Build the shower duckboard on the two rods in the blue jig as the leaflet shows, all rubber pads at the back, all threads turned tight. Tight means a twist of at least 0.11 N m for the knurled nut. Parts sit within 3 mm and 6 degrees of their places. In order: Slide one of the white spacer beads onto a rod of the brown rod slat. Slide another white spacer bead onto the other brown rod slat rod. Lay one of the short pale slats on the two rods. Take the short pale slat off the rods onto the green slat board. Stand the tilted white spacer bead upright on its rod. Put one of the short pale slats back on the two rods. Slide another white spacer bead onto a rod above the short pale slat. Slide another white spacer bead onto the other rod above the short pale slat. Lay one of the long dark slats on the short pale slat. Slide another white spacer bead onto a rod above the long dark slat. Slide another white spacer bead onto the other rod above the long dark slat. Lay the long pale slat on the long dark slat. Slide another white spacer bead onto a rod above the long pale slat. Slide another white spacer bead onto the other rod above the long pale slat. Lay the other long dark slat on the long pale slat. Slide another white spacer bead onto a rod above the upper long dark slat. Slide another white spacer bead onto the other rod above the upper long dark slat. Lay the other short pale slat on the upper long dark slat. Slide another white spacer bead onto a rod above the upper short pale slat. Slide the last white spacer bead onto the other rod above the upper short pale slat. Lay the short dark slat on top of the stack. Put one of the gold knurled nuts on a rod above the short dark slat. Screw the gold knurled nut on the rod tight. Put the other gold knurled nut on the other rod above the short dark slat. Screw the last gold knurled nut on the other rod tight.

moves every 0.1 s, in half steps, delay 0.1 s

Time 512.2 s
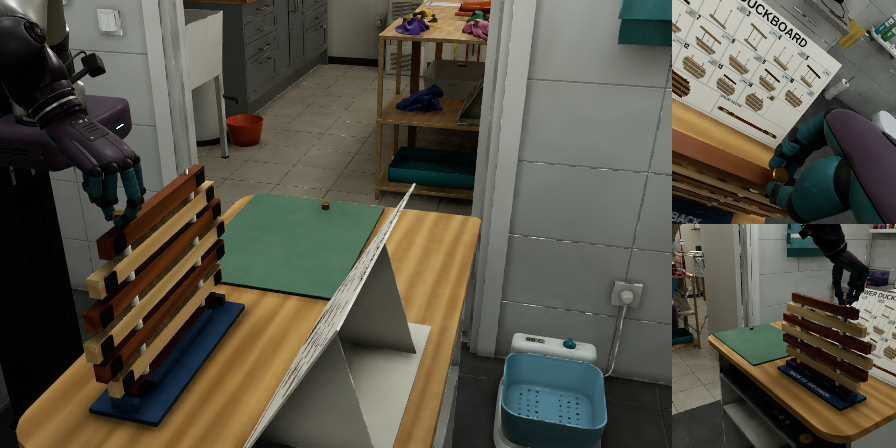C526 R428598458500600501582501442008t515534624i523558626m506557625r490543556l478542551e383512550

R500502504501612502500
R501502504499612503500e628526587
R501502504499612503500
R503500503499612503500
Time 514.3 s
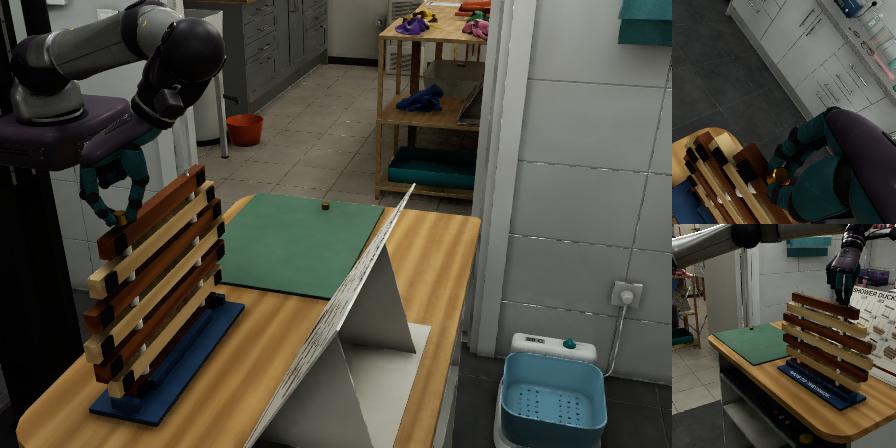C526 R429598458500600500401500485008t514534624i523558625m506558625r490543556l478542551e423555547

R499500503
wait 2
R499502503t502507498i500496499m500498499
Rt499500500i500499500m500499500
R499502503499500498500t500498500i500502500m500502500
Rt500496500i500504500m500504500
Rt501491500i500510500m500511500r500499502l500499501
R499498503i500511500m500512500r500497503l501497503
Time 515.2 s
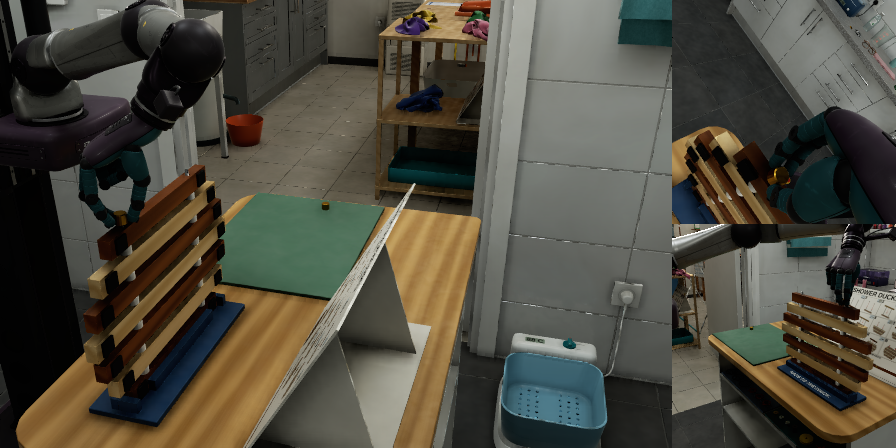C526 R429598458500600500401500485018t514530624i524563626m506562625r490543556l478542551e423555547

Rt501495500i500507500m500507500r500498506l500499504
Rt501499500i500502500m500501500r500499504l500499503
Ri500499500l500501504
Rr499501504l501499504
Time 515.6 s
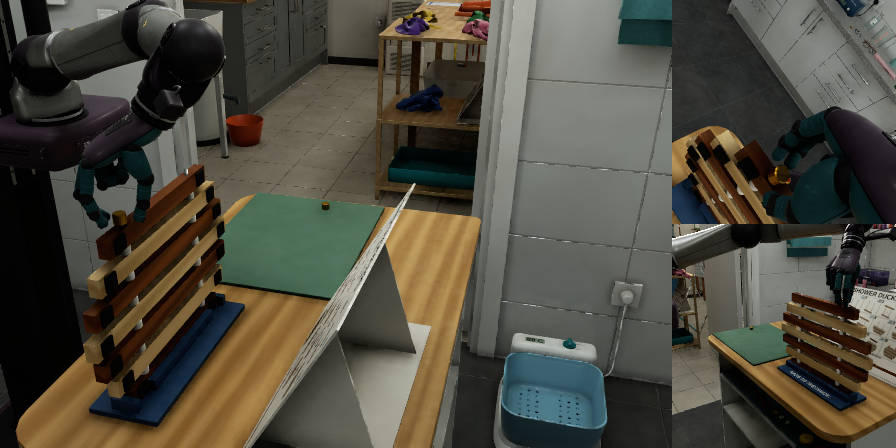C526 R429598458500600500401500485029t515525624i524569626m506569625r490541561l478540555e423555547

R499492503500492500500l501499504
R498478505500476500500r500500502e517488530
R498474505500450500500r500500502
R498480505500420500500r500499501
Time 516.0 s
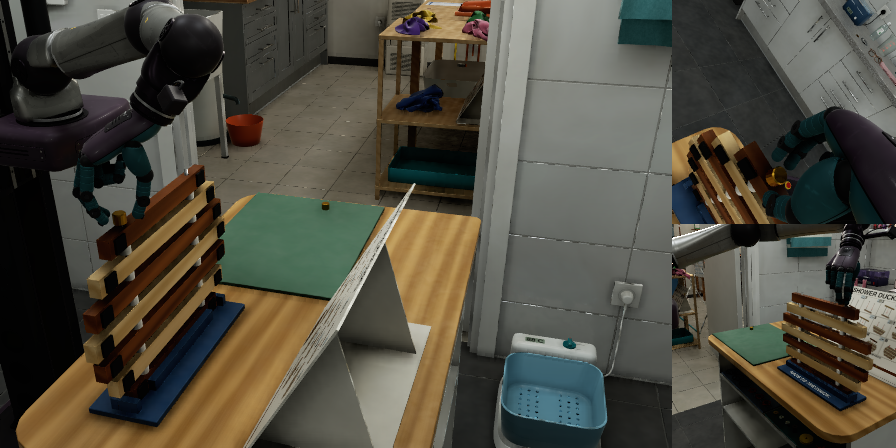C526 R429595458501600501406501465029t515525624i524569626m506568625r490541565l479539559e426552552

R498490505500398500500
R496496506498386501500
R495500504498384501500
R494500502498384501500
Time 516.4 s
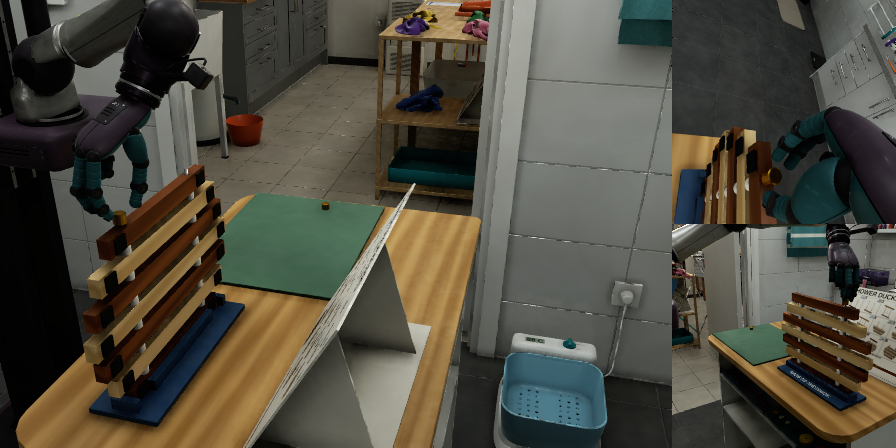C526 R429595459500600502443501418029t515525624i524569626m506568625r490540566l479539559e427538570

R496500501498384501500
R496502501499382498500e389382484
R496500501499384498500
R496498500497386497500
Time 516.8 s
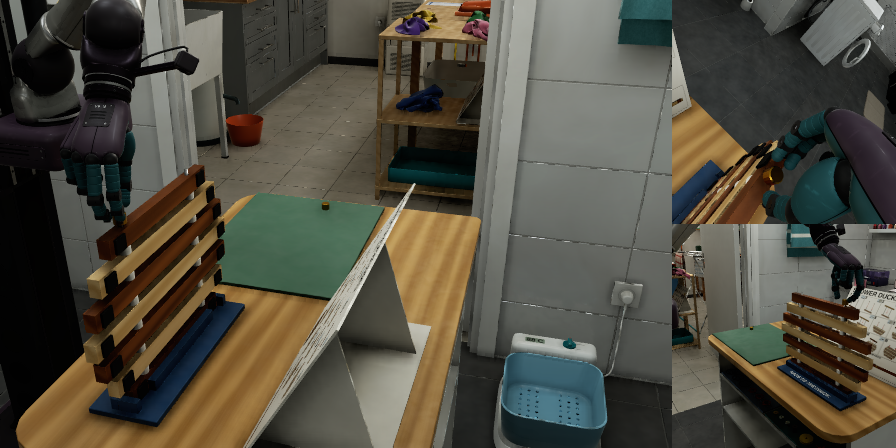C526 R428596459499600502521503402029t515525624i524569626m506568625r490540566l479539559e409517568

R497494499497388497500
R499492498497386497500
R502490499499384496500e401502413
R499492498499382496500e428528409
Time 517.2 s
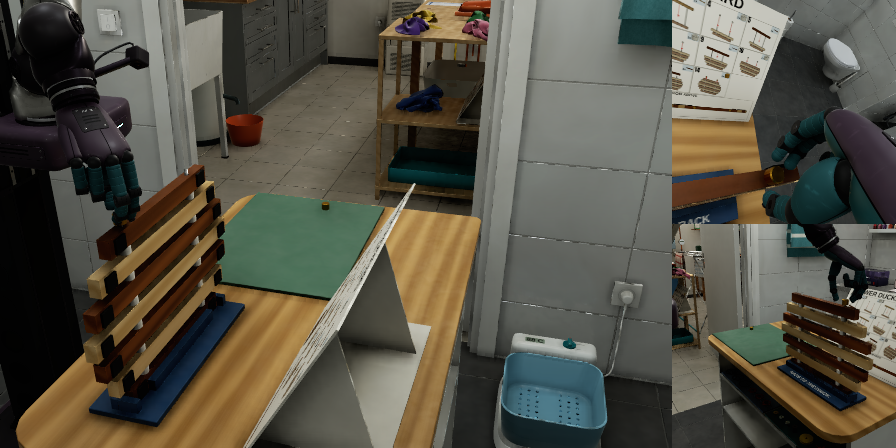C526 R428595458498600501574502433029t515525624i524569626m506568625r490540566l479539559e387511554

R499494498500382496500
R497496499500382496500
R497496499501382497500
R496496500501382497500
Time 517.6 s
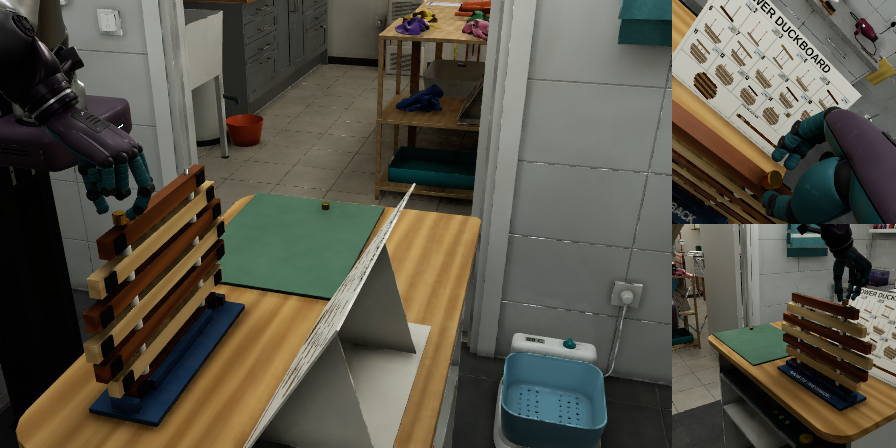C526 R429595458499600499600501500029t515525624i524569626m506568625r490540566l479539559e380521537

R496500500503394497500
R494506502504420499500
R494512502502448499500
R495514504500474500500
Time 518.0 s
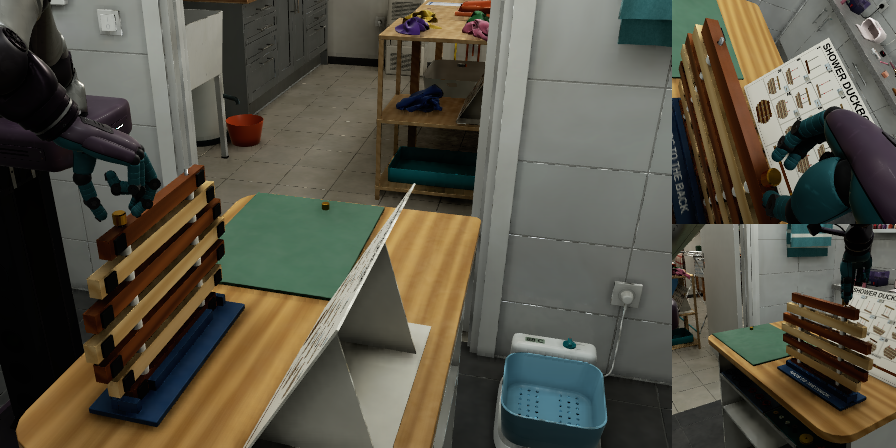C526 R429596457500600499584501554029t515525624i524569626m506568625r490540566l479539559e380538524

R497514503
hold
hold
hold
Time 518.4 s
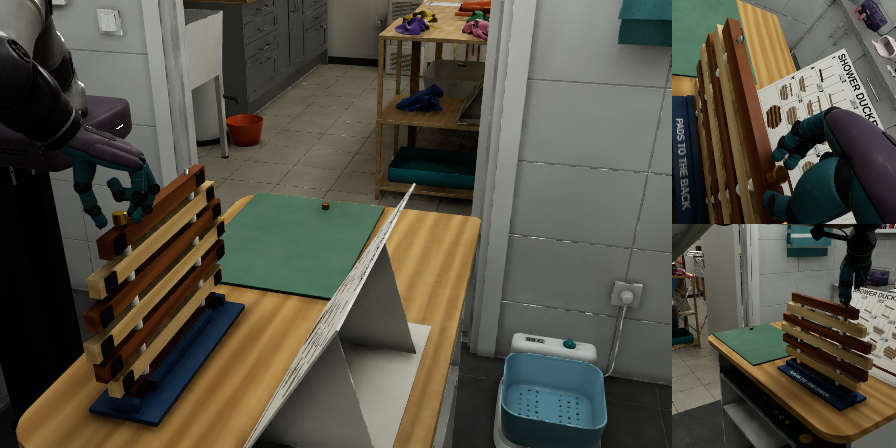C526 R428598458500600499583501555029t515525624i524569626m506568625r490540566l479539559e380540523

hold
hold
hold
R500496504
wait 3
R497498503t500505500i500494500m500495500
R496498501502502499500
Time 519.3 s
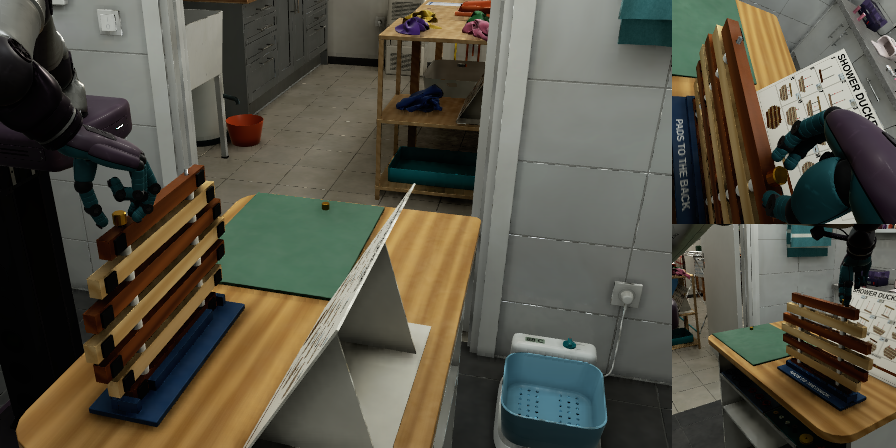C526 R429598458500600499583501555028t515525624i524569626m506568625r490540566l479539559e381540523

R496498501502512499500t500505500i500494500m500495500
R497498503500528500500t500505500i500493500m500495500
R497496503500550500500t500504500i500494500m500495500
R498496505500570500500t500505500i500497500m500495500e496418557
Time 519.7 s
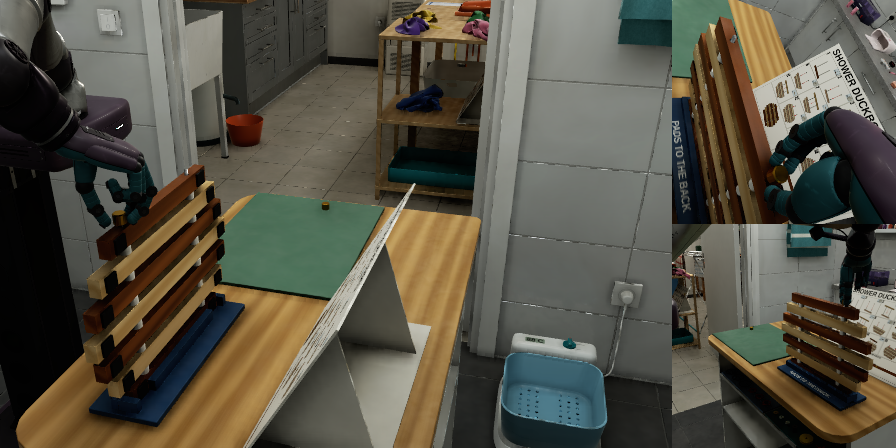C526 R428598458500600500589500546015t515531625i524561626m506561626r490540566l479539559e379534526

R498498505500590500500t500505500i500499499m500496500
R498498505498602501500t500504499i499495499m500498499
R497498503498608501500t501509497i499493498m500496498r500500498l500500498
R498496505498610501500t503514495i498490497m500494496r500500497
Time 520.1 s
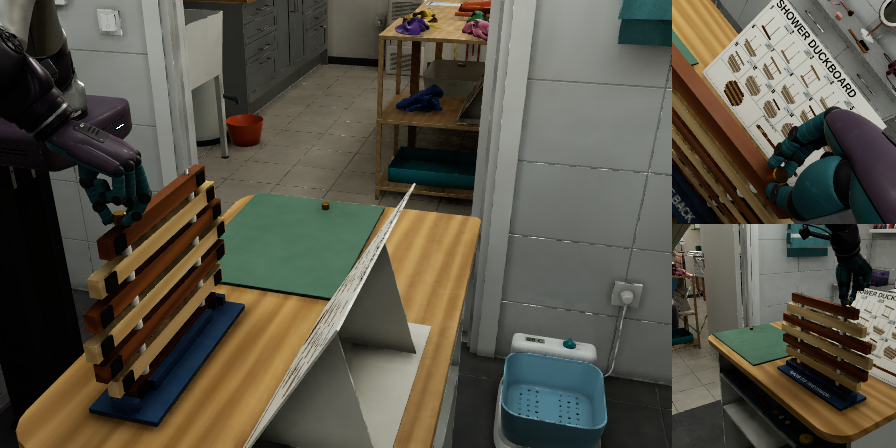C526 R428598458500600501600500491010t514533625i524559626m506559626r490540566l479539559e380518540

R498498505498612501500i498492497l501500497
R498498505498612501500t503515495i498491497m500493497r500500497
R498498505498612501500r500500497l501501497e585484590
R500498504498610501500t504514495
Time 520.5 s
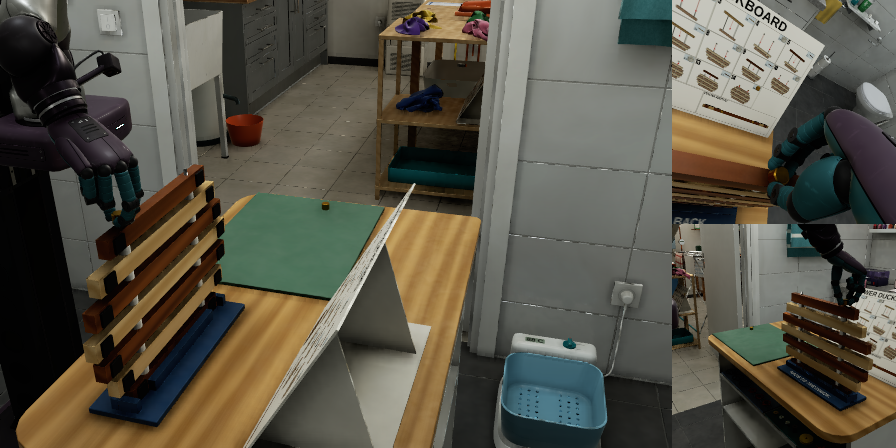C526 R428598458500600501570501429008t514535624i524557626m506558625r490540562l479539556e389511555

R501498504499610503500r500500497l500500498
R503498503499610503500r500501497l500500498
R503496503499612503500e656604570
R505496502497612503500
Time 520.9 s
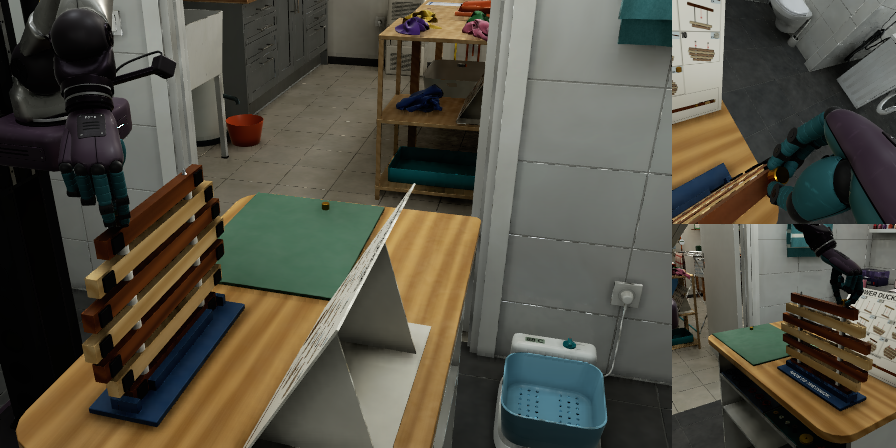C526 R428598458501600502508501400008t514535624i524557626m507558625r490541558l479540553e413521569

R505494502497612503500m499493497r500501498l500501498
R505496502500612504500
R503496503501612504500
R501496502501610502500i498490497r500501499l500501499
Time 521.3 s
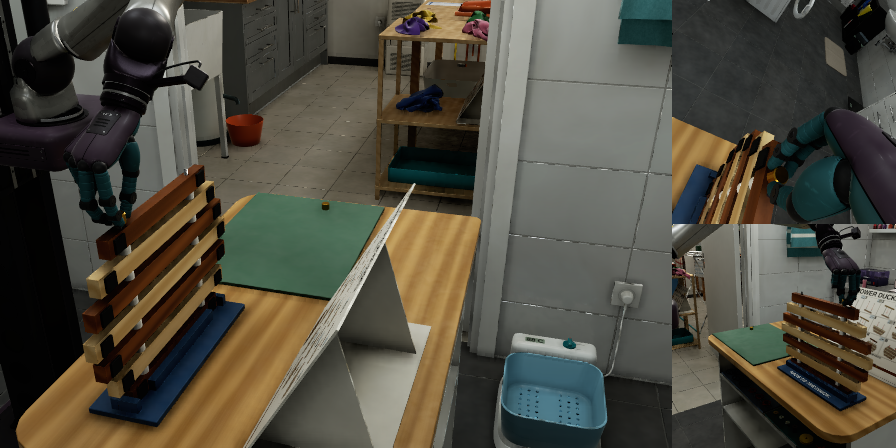C526 R429598458501600500442501419008t515535624i524558626m506558625r490542556l478541551e429542569

R501496502501602502500
R499496503501590504500
R500496504501570504500
R498496505503552501500
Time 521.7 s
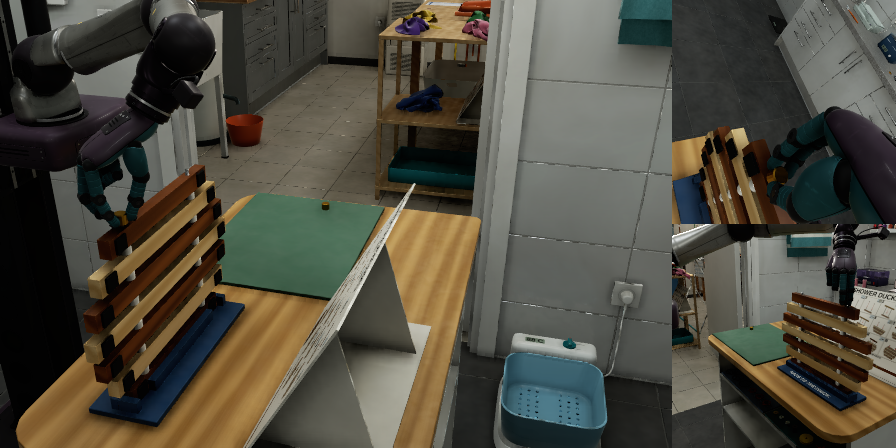C526 R429598458500600499404500472008t515534624i525557626m506557625r490542556l478542551e427553553

R498496505502530499500
hold
hold
hold
